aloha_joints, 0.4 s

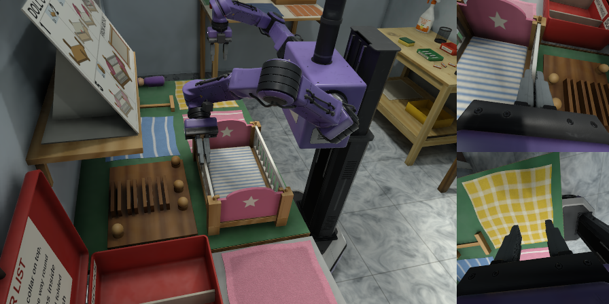R joints 118 92 87 127 -18 -144 -1, 349 -370 162, 0 0 -100, -100 -9 0, 43. L joints 133 20 43 106 52 137 103, 452 265 130, -7 81 -58, 100 8 0, 7. Torso joints 583. Base. Camera 511 1031 793, -13 -76 -63, -99 12 5
[2.327, 0.356, 0.750, 1.852, 0.902, 2.396, 1.803, 0.08, 2.067, 1.612, 1.516, 2.221, -0.321, -2.505, -0.011, 0.46, 0.583, 0.000, 0.000, 0.000]

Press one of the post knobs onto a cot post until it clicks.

[2.327, 0.356, 0.750, 1.852, 0.901, 2.396, 1.803, 0.28, 2.067, 1.612, 1.516, 2.221, -0.321, -2.505, -0.011, 0.46, 0.583, 0.000, 0.000, 0.000]
